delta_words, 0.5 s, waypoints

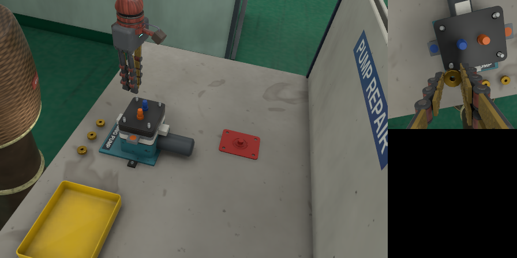R -115 547 715, 0 100 0, -41 0 -91, 25. Camera 737, 7 71 70, 100 -10 0

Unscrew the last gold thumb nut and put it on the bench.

R left 83 down 35 away 57 cw 10 close 10
